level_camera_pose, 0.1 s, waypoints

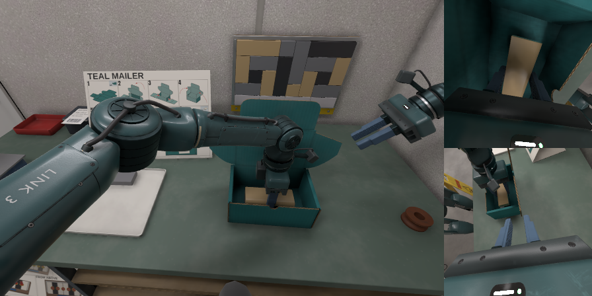R 339 313 416, -70 71 7, 9 -1 100, 25. L 129 466 366, 0 100 1, -8 1 -100, 49. Base. Camera 1383, 0 63 77, 100 0 0
R585578354430571507509499600025 L532616342500600501492501400049 B500500500

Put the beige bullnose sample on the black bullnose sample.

L532618341500600501492501400040
